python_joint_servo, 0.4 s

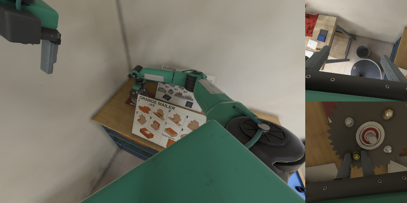R joints 69 34 -79 73 -107 84 1, 700 -255 115, 0 -1 -100, 59 -81 1, 21. L joints 151 15 -105 106 133 -115 -66, 379 99 619, 10 59 -80, 64 -66 -40, 110. Torso joints 806. Base. Head -30 49. Camera 124 -40 714, 57 -33 -75, -50 -87 0
right.servo_j([1.208, 0.601, -1.372, 1.267, -1.861, 1.470, 0.017])
right.gripper.move(0.021)
left.servo_j([2.634, 0.267, -1.837, 1.857, 2.330, -2.012, -1.150])
left.gripper.move(0.110)
torso.move(0.806)
base.move(0.000, 0.000, 0.000)
head.move(-0.520, 0.851)

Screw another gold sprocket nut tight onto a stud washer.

right.servo_j([1.244, 0.603, -1.436, 1.260, -1.814, 1.441, -0.928])
head.move(-0.518, 0.851)
